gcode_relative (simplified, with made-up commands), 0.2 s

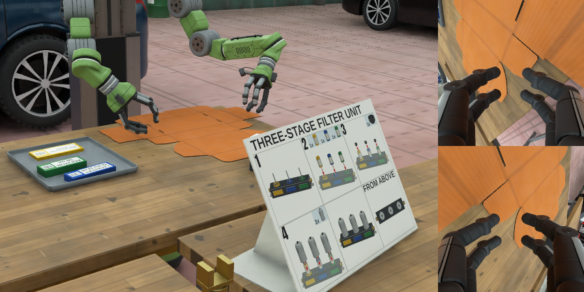R 615 -226 65, 34 61 -71, 35 62 70, 30, tips 18 -23 147, 18 23 147, -18 23 147, -18 -23 147. L 620 175 63, 32 -62 -71, -33 63 -70, 29, tips 18 23 147, 18 -23 147, -18 -23 147, -18 23 147. Base. Camera 2104 -1105 602, -75 58 -33, 60 80 3

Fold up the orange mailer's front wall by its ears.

T1 G91 G1 X9.7 Y6.6 Z-0.5 A0.0 B0.1 C0.7 S29.7
T2 G91 G1 X4.9 Y6.8 Z0.0 A0.0 B0.1 C0.7 S29.8
M100 (base) -6.6 0.0 -0.6
